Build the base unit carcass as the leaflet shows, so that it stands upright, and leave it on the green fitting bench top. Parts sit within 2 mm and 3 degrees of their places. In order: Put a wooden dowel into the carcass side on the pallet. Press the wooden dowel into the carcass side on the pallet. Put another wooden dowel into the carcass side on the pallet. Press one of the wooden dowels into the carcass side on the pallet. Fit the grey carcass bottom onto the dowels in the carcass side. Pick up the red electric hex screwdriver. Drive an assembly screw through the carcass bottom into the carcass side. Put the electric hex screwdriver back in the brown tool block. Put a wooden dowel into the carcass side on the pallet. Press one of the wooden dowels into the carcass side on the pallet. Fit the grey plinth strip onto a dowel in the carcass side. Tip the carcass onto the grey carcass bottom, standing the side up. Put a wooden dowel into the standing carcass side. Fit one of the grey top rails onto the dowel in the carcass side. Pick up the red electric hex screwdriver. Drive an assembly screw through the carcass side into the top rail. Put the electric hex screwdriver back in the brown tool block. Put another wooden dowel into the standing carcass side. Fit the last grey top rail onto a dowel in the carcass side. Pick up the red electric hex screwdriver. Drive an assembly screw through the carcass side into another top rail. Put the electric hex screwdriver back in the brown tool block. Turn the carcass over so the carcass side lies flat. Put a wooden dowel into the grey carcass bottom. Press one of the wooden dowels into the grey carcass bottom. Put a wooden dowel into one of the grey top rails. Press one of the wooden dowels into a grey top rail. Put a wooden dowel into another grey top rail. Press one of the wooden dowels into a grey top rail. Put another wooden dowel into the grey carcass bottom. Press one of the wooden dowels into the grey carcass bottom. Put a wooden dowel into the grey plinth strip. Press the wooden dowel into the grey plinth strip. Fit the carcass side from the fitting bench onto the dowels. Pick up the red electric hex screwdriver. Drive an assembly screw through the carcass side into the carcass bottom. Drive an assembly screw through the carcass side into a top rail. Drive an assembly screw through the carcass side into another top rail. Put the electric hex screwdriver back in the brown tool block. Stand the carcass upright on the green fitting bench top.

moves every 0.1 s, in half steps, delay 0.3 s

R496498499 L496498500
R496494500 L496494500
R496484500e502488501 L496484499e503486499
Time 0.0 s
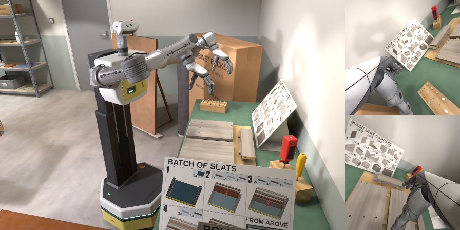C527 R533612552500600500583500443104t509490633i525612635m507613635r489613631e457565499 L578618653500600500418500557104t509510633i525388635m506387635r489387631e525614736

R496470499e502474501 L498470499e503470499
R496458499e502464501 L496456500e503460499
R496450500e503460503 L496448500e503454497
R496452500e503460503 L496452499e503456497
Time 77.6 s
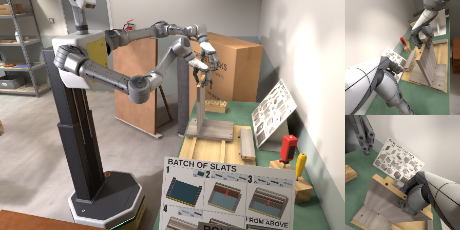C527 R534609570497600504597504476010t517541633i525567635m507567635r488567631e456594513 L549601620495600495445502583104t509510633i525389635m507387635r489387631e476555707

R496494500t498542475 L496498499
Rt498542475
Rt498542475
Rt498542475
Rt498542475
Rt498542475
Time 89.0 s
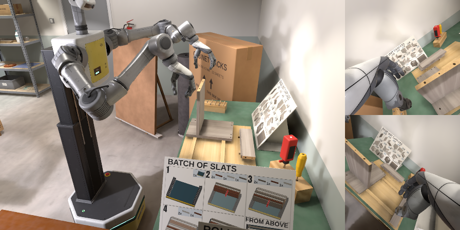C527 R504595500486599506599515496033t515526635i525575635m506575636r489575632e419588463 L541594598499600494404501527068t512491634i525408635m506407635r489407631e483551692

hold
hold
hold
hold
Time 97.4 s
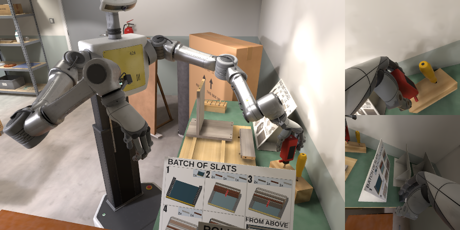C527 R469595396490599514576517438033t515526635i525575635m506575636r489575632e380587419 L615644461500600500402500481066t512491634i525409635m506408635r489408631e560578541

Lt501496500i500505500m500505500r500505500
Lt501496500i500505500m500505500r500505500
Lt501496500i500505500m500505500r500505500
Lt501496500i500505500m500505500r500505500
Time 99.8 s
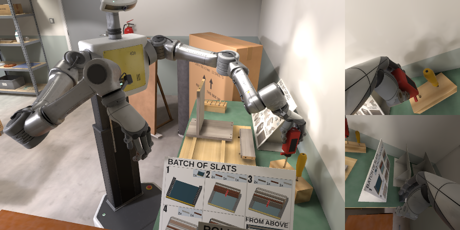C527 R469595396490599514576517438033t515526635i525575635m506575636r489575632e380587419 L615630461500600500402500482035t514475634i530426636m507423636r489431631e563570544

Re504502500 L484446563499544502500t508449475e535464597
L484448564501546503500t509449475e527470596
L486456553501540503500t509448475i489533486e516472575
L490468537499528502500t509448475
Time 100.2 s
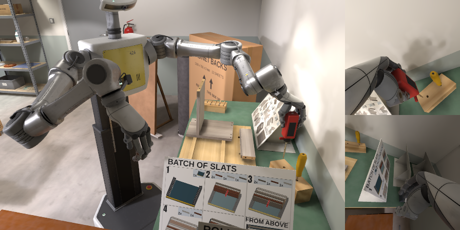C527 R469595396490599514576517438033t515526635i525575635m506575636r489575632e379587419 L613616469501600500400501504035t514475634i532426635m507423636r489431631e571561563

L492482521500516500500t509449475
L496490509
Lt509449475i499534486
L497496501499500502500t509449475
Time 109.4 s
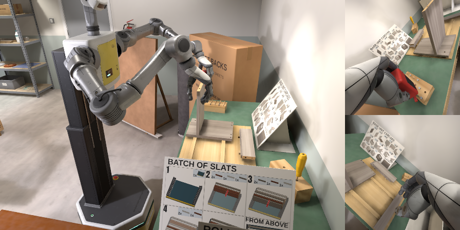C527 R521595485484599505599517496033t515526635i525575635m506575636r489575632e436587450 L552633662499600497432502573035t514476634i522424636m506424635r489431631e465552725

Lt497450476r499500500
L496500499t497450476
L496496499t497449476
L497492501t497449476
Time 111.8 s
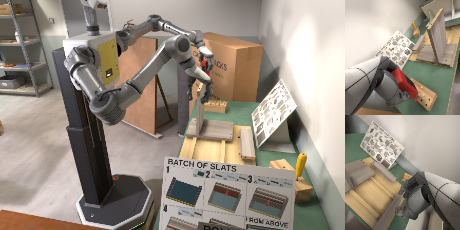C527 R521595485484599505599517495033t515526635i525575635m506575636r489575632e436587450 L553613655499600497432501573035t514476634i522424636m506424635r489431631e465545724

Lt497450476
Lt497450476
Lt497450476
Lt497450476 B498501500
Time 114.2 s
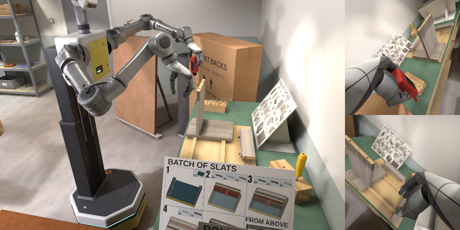C527 R504595505483598505599517496033t515526635i525575635m506575636r489575632e418587470 L535611672499600497432501573035t514476634i522424636m506424635r489431631e447545743

Re471412469 Lt497449476
Re476418480 Lt497449476
Re480420486 Lt497450476e508498495
Re480420490 Lt497450476
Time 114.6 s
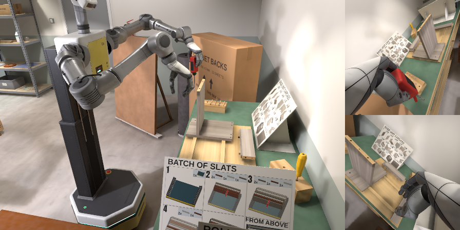C527 R503595506483598504598517496033t515526635i525575635m506575636r489575632e413572464 L534610672499600497431501573035t514476634i522424636m506424635r489431631e447546743

Re486428497 Lt497450476
Re490426503 Lt497449476
Re493432506 Lt497449476
Re496436509 Lt497449476
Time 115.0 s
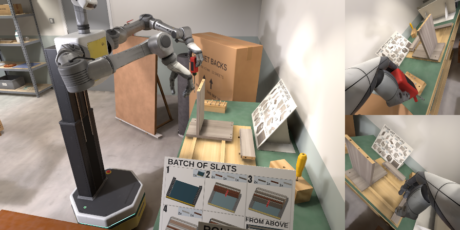C527 R503595505483598504598517496033t515526635i525575635m506575636r489575632e408555462 L534610672499600497432501573035t514476634i522424636m506424635r489431631e447545743

Re499438513 Lt497450476
Re499448513 Lt497450476
Lt497449476
Lt497449476
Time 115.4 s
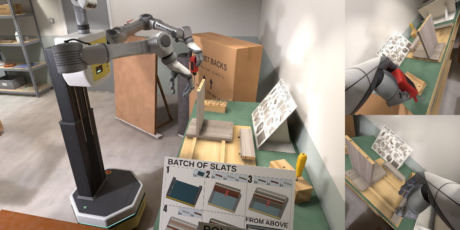C527 R503595505483598505598517496033t515526635i525575635m506575636r489575632e406540463 L534610672499600497432501573035t514476634i522424636m506424635r489431631e447545743

Lt497449476
Lt497449476
Lt497450476
R503500514498502499500t500498500i500503500m500503500r500503500 L499488487500498500500t497450476
R514504542494502498500t499496500i500504500m500504500r500504500 L504474463500492500500t497449476
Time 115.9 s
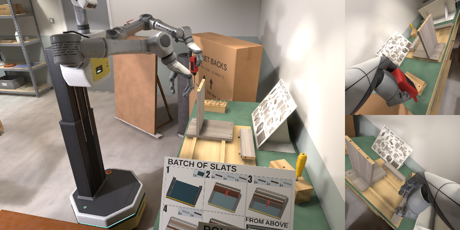C527 R503595505483598505598517496033t515526635i525575635m506575636r489575632e405536464 L534610672499600497432501573035t514476634i522424636m506424635r489431631e447545743

R527510568493504497500 L509460437500488500500t497449476
R537514587491506496500 L514450420500484500500t497449476
R540516595489506496500e586506548 L516446410500482500500t497449476
R541516599490506494500e589504558 L513442406500482500500t497449476
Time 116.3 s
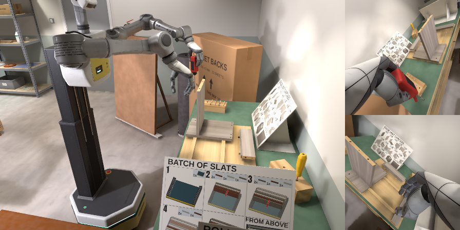C527 R505596511484599502599516494038t514524635i525578635m506578636r489578632e412537467 L535607666499600497429501570035t514476634i522424636m506424635r489431631e451545740

R540514601490506494500 L512442408500482500500t497450476
R538516602489506496500 L513440406501482498500t497450476
R538514601489506496500 L513442406501482498500t497449476
R541514599490506494500e582510592 L513442406498480499500t497449476
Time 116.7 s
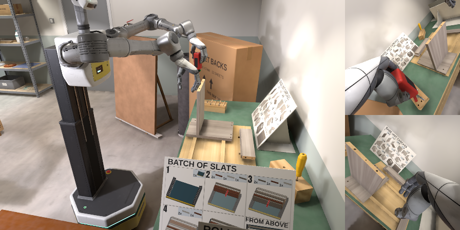C527 R515600532487599495599512488040t514522635i525579635m506579636r489579632e432538479 L540596647498600497420500560035t514476634i522424636m506424635r489431631e463544730

R541516599490506494500e576510598 L512444408498482499500t497449476
R538514601490506494500e572514607 L512446414500484500500t497450476r499501500
R538514601488506493500e564514613 L508454428501486498500t497449476
R539514599488506493500e557518619 L503466448501490498500t497450476
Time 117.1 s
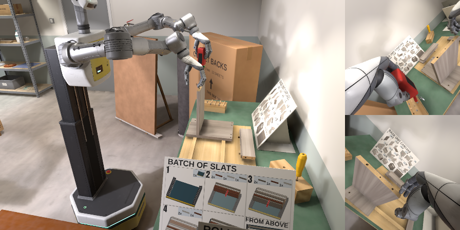C527 R525603555490599488598508483040t514522635i525579635m506579636r489579632e449540499 L543584626498600497412500547035t514476634i522424636m506424635r489431631e474541714

R538518596490506494500e548522619 L501478470501494498500t497450476
R534524588491506495500 Lt497450476r501499500
R525528563493504495500 Lt497450476
R510534525 Lt497450476
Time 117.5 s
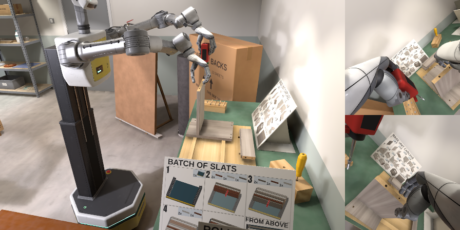C527 R535607577492598479597503477040t514522635i525579635m506579636r489579632e461543524 L546576612499600497408500539035t514476634i522424636m506424635r488432631e480537702

R499528497499500497500 Lt497450476
R495512490 Lt497449476
Lt497449476
Lt497449476
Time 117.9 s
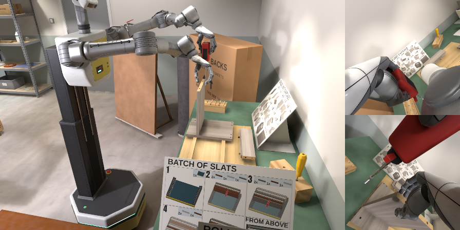C527 R540614588493597475597500474041t514522635i525579635m506579636r489579632e464548535 L546576613499600497408500538035t514476634i522424636m506424635r489431631e480537702

Lt497450476
L496496500t497450476
Lt497449476
R496496494 Lt497449476
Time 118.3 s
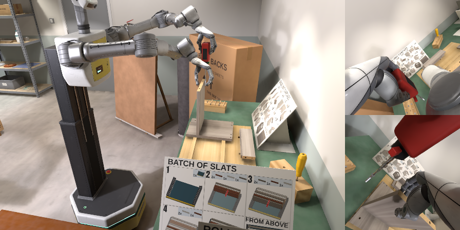C527 R539615587494597475597500474041t514522635i525579635m506579636r489579632e464549535 L546576612499600497408500538035t514476634i522424636m506424635r489431631e480537702

R494496493 L495494496500500500500t497449476
Lt497450476m499520492
R496498499 Lt497450476
Lt497449476
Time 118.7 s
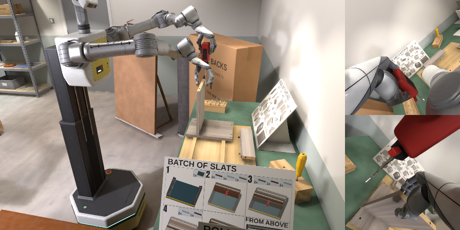C527 R539615587494597475597500474041t514522635i525579635m506579636r489579632e464548534 L546576612499600497408500538035t514476634i522424636m506424635r489431631e480537702

R496502499 Lt497449476
R494516493 Lt497449476
R494534489 L497496497t497449476
R495542485 Lt497449476
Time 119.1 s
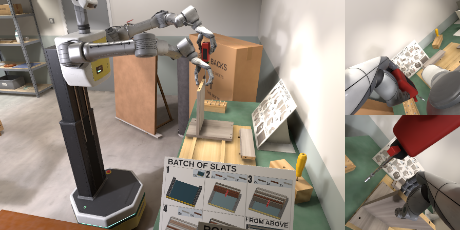C527 R539615587494597475597500474041t514522635i525579635m506579636r489579632e464549534 L546576612499600497408500538035t514476634i522424636m505424635r489431631e480537702

R493542484e503526499 Lt497449476
R492538486e501518498 Lt497449476
R495526492e501520498 Lt497449476
R495514496e501516503 Lt497449476
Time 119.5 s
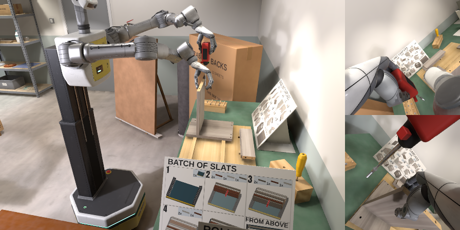C527 R539623585494597475597500474041t514522635i525579635m506579636r489579632e464554532 L546576612499600497408500538035t514476634i522424636m505424635r489431631e480537702

Lt497449476
Lt497449476r499500500
Lt497449476
Rt501504500i500498500m500497500r500498500 Lt497449476
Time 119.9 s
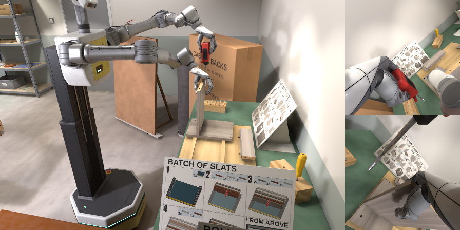C527 R538628584494597475597500475041t514522635i525579635m506579636r489579632e464556532 L546576612499600497408500538035t514476634i522424636m505424635r489431631e480538702

Rt501508500i500495500m500494500r500494500 Lt497449476
Ri500495500 Lt497450476r501500500
Rt501506500i500495500m500494500r500494500 Lt497450476
Rt501505500i500495500m500494500r500494500 Lt497449476
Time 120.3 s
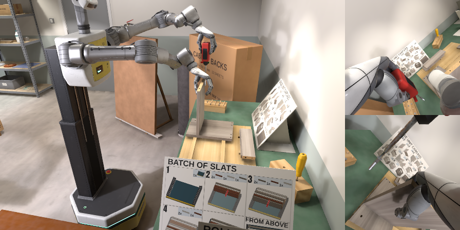C527 R539628584494597475597500475037t514524635i525578635m506578636r489578632e464555532 L546576612499600497408500538035t514476634i522424636m505424635r488431631e480537702

Rt501505500i500495500m500494500r500494500 Lt497449476
Rt501505500i500494500m500494500r500494500 Lt497449476
Rt501505500i500494500m500494500r500494500 Lt497449476
Rt501505500i500494500m500497500r500494500 Lt497449476
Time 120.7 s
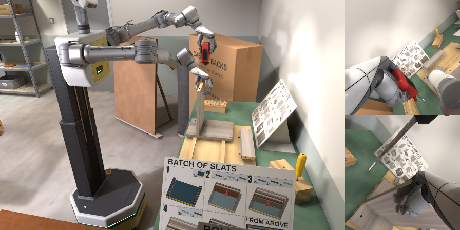C527 R539628584494597475597500474022t516532635i525571636m506570636r489570632e464556532 L546576612499600497408500538035t514476634i522424636m505424635r489431631e480537702

Rt500503500i500499500m500499499r500499499 Lt497449476
R494498498t502520492i498489496m500493496r500495498 Lt497449476
Rt505539480i496479490m500487493r500493497 Lt497449476
Rt508550468i495470485m499482491r500491497 Lt497449476
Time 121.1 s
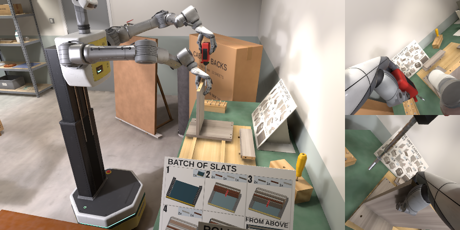C527 R539628584494597475597500475014t516536635i526566636m506566636r489565632e464555532 L546576612499600497408500538035t514476634i522424636m505424635r489431631e480537702

Rt507548469 Lt497449476
Rt507548469 Lt497449476
Rt507548469 Lt497449476
Rt507548469 Lt497449476r499500500
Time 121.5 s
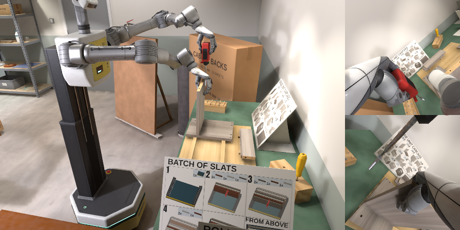C527 R539628583494597475597500475009t517539634i525564635m505565635r489565632e464556532 L546576612499600497408500538035t514476634i522424636m505424635r489431631e480537702

Rt507548469 Lt497449476
Rt507548469 Lt497449476
Rt507548469 Lt497449476r501500500
R494496498t507548469r500491497 Lt497449476
Rt506548469m501483492 Lt497449476
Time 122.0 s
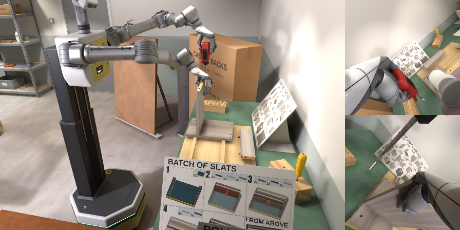C527 R539628583494597475597500475009t517539634i525564635m505565635r489565632e464555532 L546576612499600497408500538035t514476634i522424636m505424635r488431631e480537702

Rt506548470 Lt497449476
Rt506548469 Lt497449476m502520492
Rt506548469 Lt497449476
Rt506548470e501522503 Lt497449476
Rt506548470e500554496 Lt497449476e502498494
Rt506548470r500490496e498576493 Lt497449476m500519492
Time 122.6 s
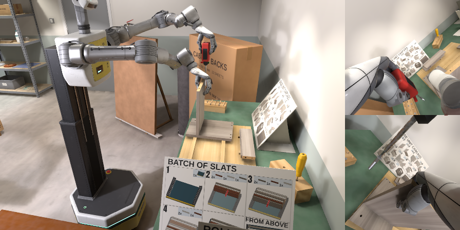C527 R538628583494597475597500475009t517539634i526565635m506565635r489565632e464555531 L546576612499600497408500538035t514476634i522424636m506424635r489431631e480537702

Rt506548470e496578499 Lt497449476
Rt506548469e495582507 Lt497449476
Rt506548469e493580512 Lt497449476
Rt506548469e495552513 Lt497449476
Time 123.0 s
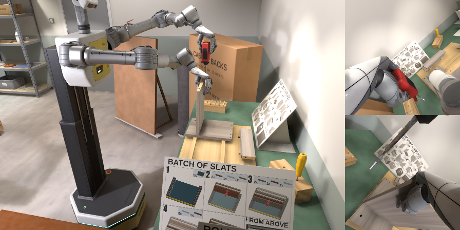C527 R538628584494597475597500475009t517539634i526564635m506565635r489565632e464569529 L546576612499600497408500538035t514476634i522424636m507424635r489431631e480537702

Rt506548469 Lt497449476
Rt506548469 Lt497449476r499500500
Rt506548470 Lt497449476
Rt506548470 Lt497449476
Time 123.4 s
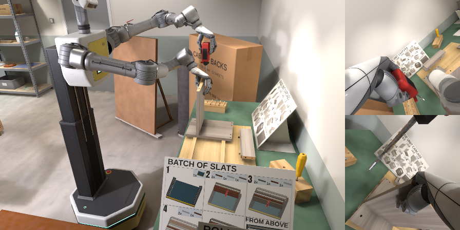C527 R538628584494597475597500475009t517539634i526564635m506565635r489565632e462580530 L546576612499600497408500538035t514476634i522424636m507424635r489431631e480537702

R496496494t506548470 Lt497449476r501500500
R490486475510500497500t506548470m500483493 Lt497449476
R485474456521502495500t506548470 Lt497449476
R480464434529502492500t506548469 Lt497449476
R475460422533500491500t506548470m498484492 Lt497449476
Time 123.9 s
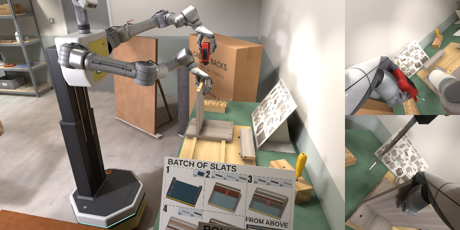C527 R538628583494597476597500475009t517539634i526564635m506565635r489565632e461580527 L546576612499600497408500538035t514476634i522424636m507424635r489431631e480537702

R472464416535500492500t506548470 Lt497449476
R475468415536502490500t506548470e439512397 Lt497449476
R475474415536502490500t506548469 Lt497449476
R474480413536500490500t506548469 Lt497449476
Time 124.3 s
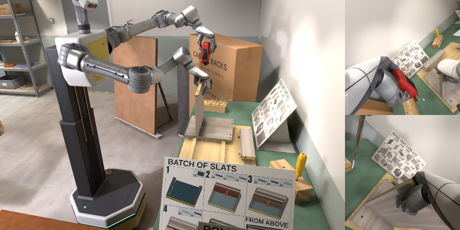C527 R535621570500600497597500475009t517539634i526564635m507565636r489564631e452583504 L546576612499600497408500538035t514476634i522424636m507424635r489431631e480537702

R473488410535500492500t506548469r500491497 Lt497449476
R471494409537502493500t506548470 Lt497449476
R473502410538502491500t506548470 Lt497449476
R475510411536500490500t506548470 Lt497449476
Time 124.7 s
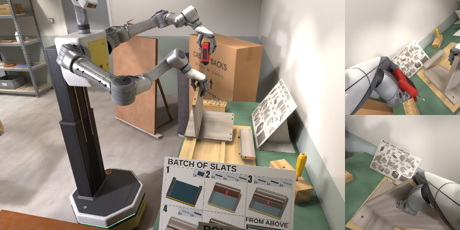C527 R530616553507597523597499475009t517539634i526564635m507564635r489564631e435587484 L546576612499600497408500538035t514476634i522424636m507424635r489431631e480537702

R474516413536500490500t506548470e413520449 Lt497449476
R475522415536500490500t506548470e416516457 Lt497449476m499520492
R476530418535500492500t506548470 Lt497449476
R475536420537502493500t506548470 Lt497449476
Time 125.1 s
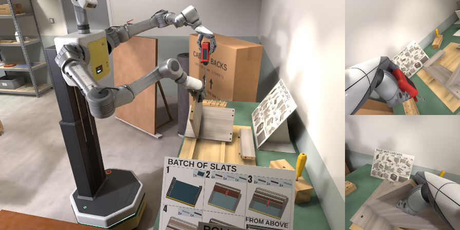C527 R525616535513586548597499475009t517539634i526564635m507564635r488564631e415593470 L546575612499600497408500538035t514476634i522424636m507424635r489431631e480537702

R476542424537502493500t506548470 Lt497449476r499500500
R477548427536500490500t505548470 Lt497449476
R479552432536500490500t505548470 Lt497449476
R483552440533502491500t505548470 Lt497449476
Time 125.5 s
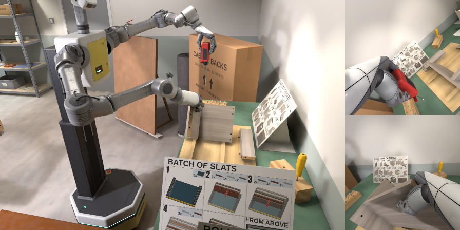C527 R521622517519569570597500475009t517539634i526564635m507564635r488564631e399595463 L546575611499600497408500538035t514476634i522424636m505424635r489431631e480537702

R484542453526502493500t505548470r501491496 Lt497449476
R485532466521500495500t505548470 Lt497449476r501500500
R489522479516500498500t505548470m499484493 Lt497449476
R493516484511500498500t505548470 Lt497449476
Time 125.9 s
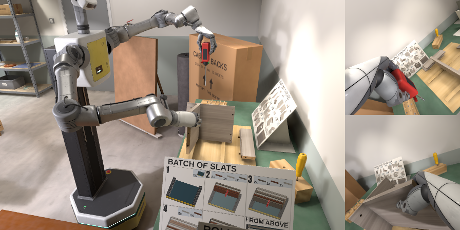C527 R517632503523548585597499474009t517539634i526564635m507564635r488564632e391604464 L546576611499600497408500538035t514476634i522424636m505424635r488431631e480537702

R493514484510500497500t505548470 Lt497449476
R492514486510500497500t505548470 Lt497449476
R494512487510500497500t505548470 Lt497449476
R494510487507500498500t505548470 Lt497449476
